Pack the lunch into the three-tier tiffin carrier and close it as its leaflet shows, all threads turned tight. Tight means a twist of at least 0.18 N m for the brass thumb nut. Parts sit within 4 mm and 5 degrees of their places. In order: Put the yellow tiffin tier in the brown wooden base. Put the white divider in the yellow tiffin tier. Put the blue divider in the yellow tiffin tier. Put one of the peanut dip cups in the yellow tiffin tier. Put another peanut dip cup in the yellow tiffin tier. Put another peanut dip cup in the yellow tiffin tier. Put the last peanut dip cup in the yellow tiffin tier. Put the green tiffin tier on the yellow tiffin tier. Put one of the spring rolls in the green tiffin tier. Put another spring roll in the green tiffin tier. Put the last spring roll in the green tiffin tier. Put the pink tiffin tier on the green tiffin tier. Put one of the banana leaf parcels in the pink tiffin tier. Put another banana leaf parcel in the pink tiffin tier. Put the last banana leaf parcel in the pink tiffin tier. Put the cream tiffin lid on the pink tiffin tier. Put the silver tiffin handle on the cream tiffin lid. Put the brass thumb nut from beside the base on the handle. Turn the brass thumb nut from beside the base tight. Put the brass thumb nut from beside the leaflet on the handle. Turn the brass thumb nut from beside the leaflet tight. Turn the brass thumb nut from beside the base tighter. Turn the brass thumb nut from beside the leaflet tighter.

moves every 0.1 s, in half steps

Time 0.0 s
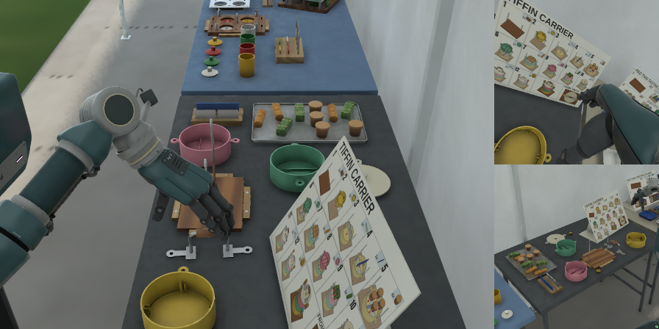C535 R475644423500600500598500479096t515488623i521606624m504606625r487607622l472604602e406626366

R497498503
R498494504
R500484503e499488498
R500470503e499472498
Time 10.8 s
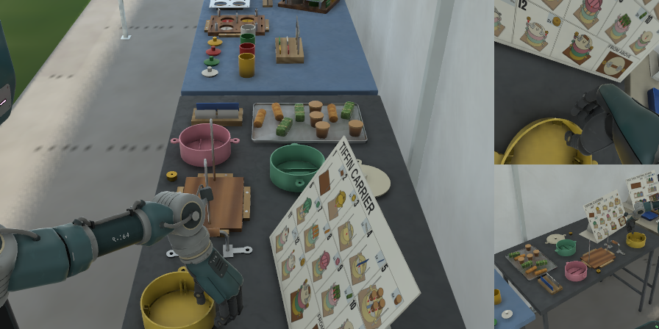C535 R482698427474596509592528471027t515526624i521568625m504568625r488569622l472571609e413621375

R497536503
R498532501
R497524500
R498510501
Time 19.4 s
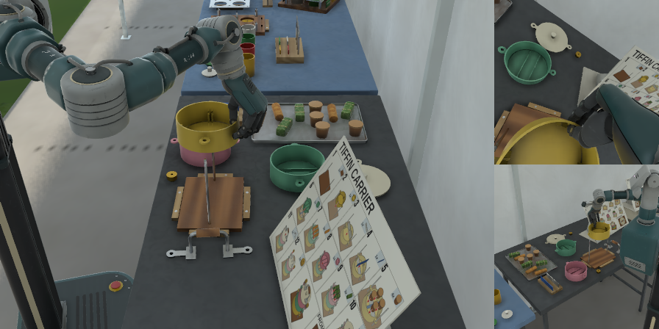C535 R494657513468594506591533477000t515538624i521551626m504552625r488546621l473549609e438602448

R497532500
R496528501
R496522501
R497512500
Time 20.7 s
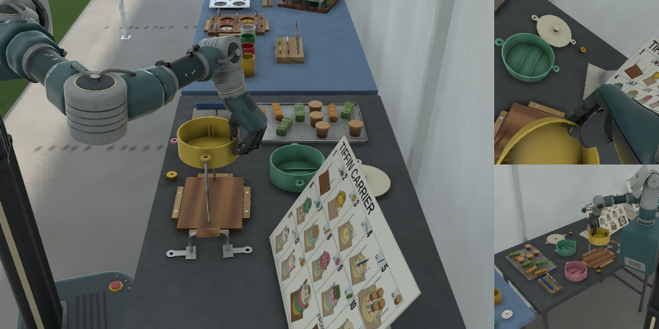C535 R494666513467594507591533477000t515538624i521551626m504552625r488546621l473549609e438605448

R497506500
hold
hold
R497514503e501500502
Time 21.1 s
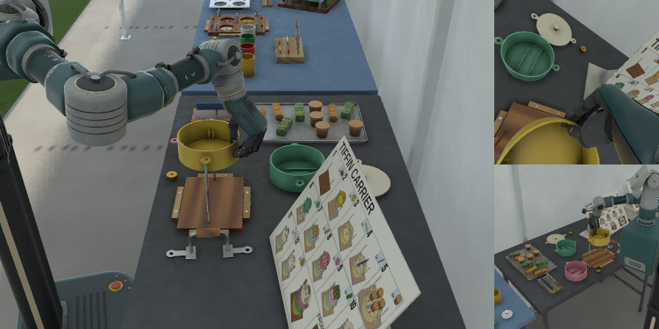C535 R494667513467594507591533477000t515538624i521551626m504552625r488546621l473549609e438606448

R497532503t501511496i499489495m500499500e503506503
R498550501e504512505
R497558500e504514505
R496560501
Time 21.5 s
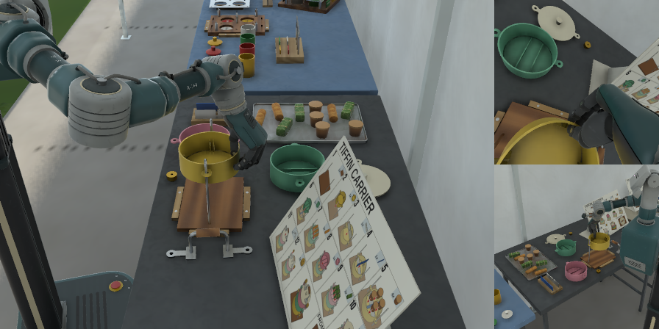C535 R494677513467594507591534477000t515538624i521551625m504552625r488546621l473549609e439607449

R496560501
R496562501
R498560501500502500500
R498556501
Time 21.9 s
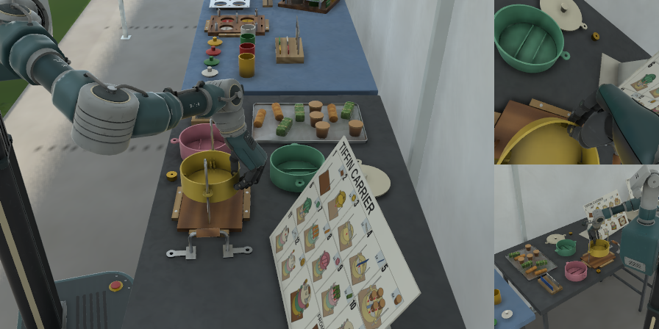C535 R494691513467594507591534476000t515538624i521551625m504552625r488546621l473549609e440612451

R497548500
R497534500
R496520501
R497512503
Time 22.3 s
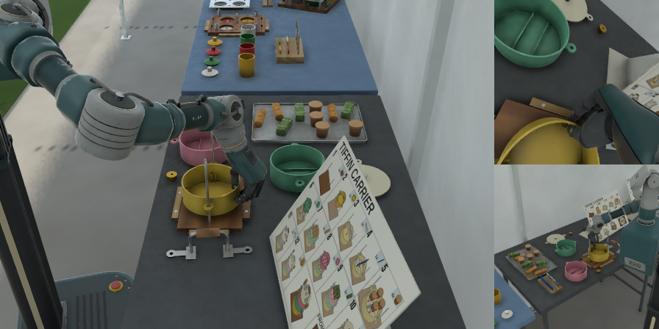C535 R494699513467594508591534476000t515538624i521551625m504552625r488546621l473549609e441615452

R497510503
hold
R498500501
hold
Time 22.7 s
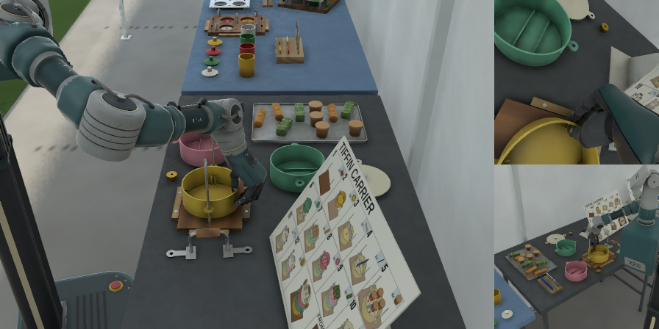C535 R494701513467594508591534476000t515538624i521551625m504552625r488546621l473549609e441616453

hold
hold
R497498500499500498500t501506498i500495498
Rt499500500i500499500m500499500
Rt500499500i500501500m500501500r500501500l500501500
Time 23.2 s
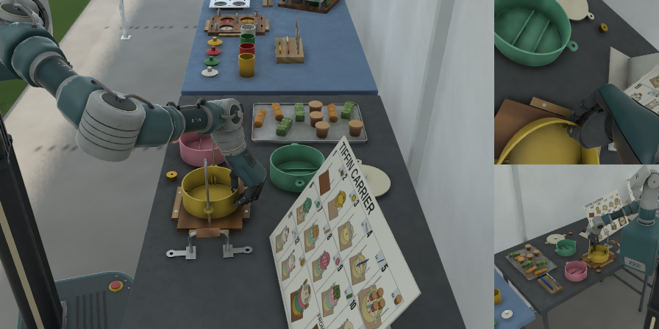C535 R494701513468595507591533476000t515537624i521552626m504552625r488546621l473549609e441616453

Rt500498500i500502500m500502500r500502500l500502500
Rt500498500i500502500m500503500r500503500l500503500
Rt500498500i500503500m500504500r500504500l500504500
Rt500493500i500511500m500511500r500514501l499511500
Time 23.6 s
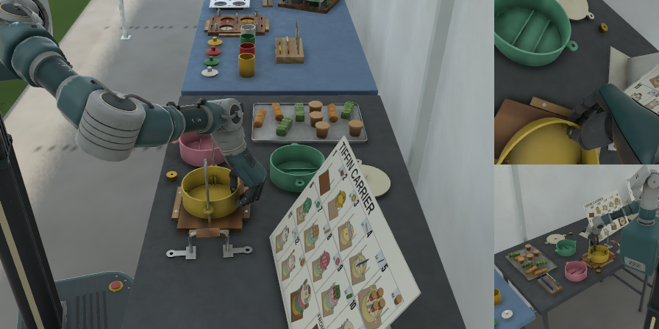C535 R494701513468594507591533476006t515534624i521554626m504555625r488550621l473553609e441616453

Rt500495500r500512500l500514500
Rt500497500m500507500l500511500
Rr499506500l500507500
hold
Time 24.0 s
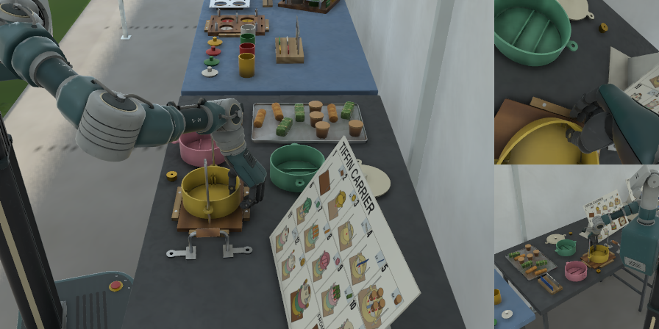C535 R494701513468594507591533476019t515530624i521564626m504564625r488562621l472566609e441616453

Rl500501500
R498490501
R498474501
R498458504
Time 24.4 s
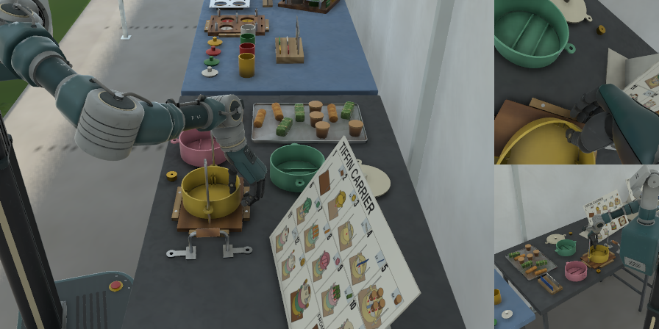C535 R494698513468594507591533476019t515530624i521564626m504564625r487564621l472566609e441615452

R501448507500498500500e500476494
R511448519502490499500
R525454536505482493500
R536464551508474491500
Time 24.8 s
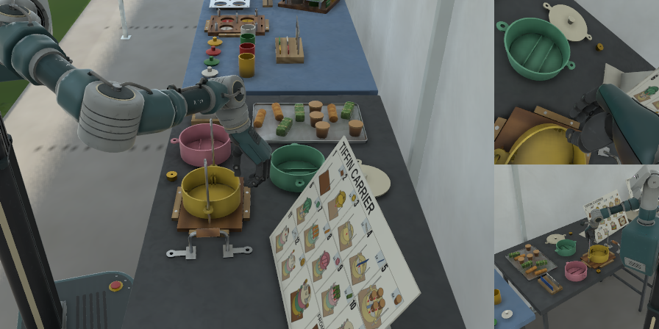C535 R498688518470595506594530485019t515530624i521564626m504564625r487564621l472566609e442612452

R538470560508470491500
R527478563507468489500
R510484565508468488500
R492490567508468488500
